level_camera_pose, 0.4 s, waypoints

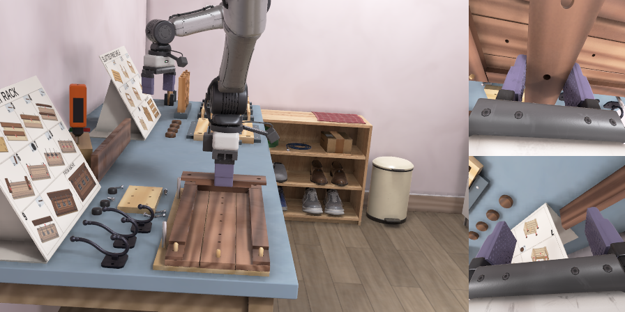R -218 283 1851, 0 100 0, -50 0 -87, 94. L 0 372 1238, 0 100 0, -1 0 -100, 49. Base. Camera 462, 2 25 97, 100 -6 0
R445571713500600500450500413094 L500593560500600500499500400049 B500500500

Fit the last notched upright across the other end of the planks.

R445571712 L500593559500600500499500400040 B500616500
